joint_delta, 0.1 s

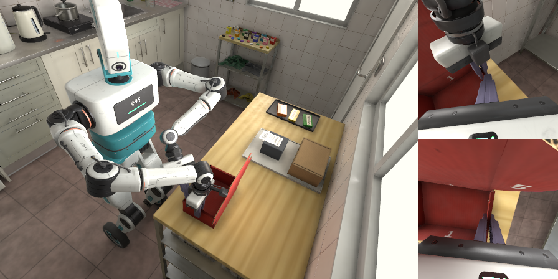R joints 94 19 -105 74 -83 78 -130, 540 -97 52, 1 0 -100, 6 -100 0, 8. L joints 97 9 -108 111 -138 66 -87, 488 -96 105, 64 -32 -70, -44 -90 0, 0. Torso joints 329. Base. Camera 782 -526 932, -35 64 -69, 84 54 8

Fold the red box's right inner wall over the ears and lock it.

R501500500500501502500493 L502502502499506499496501 B500500500
